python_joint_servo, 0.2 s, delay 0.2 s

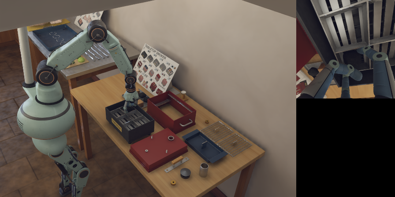R joints 25 42 109 10 24 -171, 422 -199 97, 2 3 -100, -72 69 0, 58, tips 0 28 102, 36 20 148, -36 20 148. Torso joints 311. Base. Camera -436 -1523 1301, 49 65 -58, 81 -59 2
arm.servo_j([0.443, 0.737, 1.903, 0.174, 0.419, -2.976])
arm.gripper.move(0.058)
arm.move_thumb(0.000, 0.028, 0.102)
arm.move_index(0.036, 0.020, 0.148)
arm.move_middle(-0.036, 0.020, 0.148)
torso.move(0.311)
base.move(0.000, 0.000, 0.000)

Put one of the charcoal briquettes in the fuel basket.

arm.servo_j([0.418, 0.627, 1.903, 0.135, 0.525, -2.905])
arm.gripper.move(0.061)
arm.move_index(0.039, 0.024, 0.147)
